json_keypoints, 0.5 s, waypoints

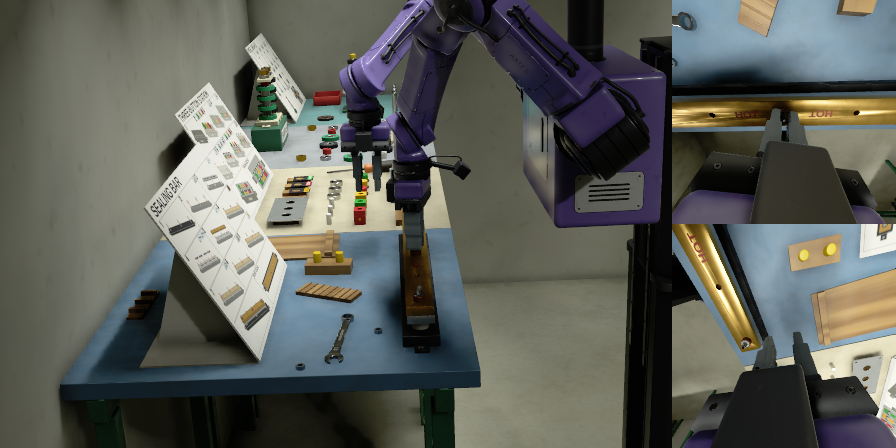R 431 -200 146, 0 0 -100, 100 -9 0, 26. L 349 -3 91, 0 0 -100, -23 -97 0, 12. Base. Camera 400 1592 655, 5 -95 -31, -100 -4 -6
{"right": {"points": [430.6, -200.4, 266.2, 407.6, -197.9, 146.2, 453.6, -202.3, 146.2]}, "left": {"points": [348.2, -2.6, 210.7, 345.0, -18.1, 90.7, 352.3, 12.9, 90.7]}, "base": [0.0, 0.0, 0.000]}

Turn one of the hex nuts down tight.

{"right": {"points": [430.4, -200.3, 266.2, 407.3, -197.9, 146.2, 453.3, -202.3, 146.2]}, "left": {"points": [348.5, -3.1, 210.5, 336.0, -5.6, 90.5, 361.5, -0.1, 90.5]}, "base": [-0.1, 0.0, 0.000]}
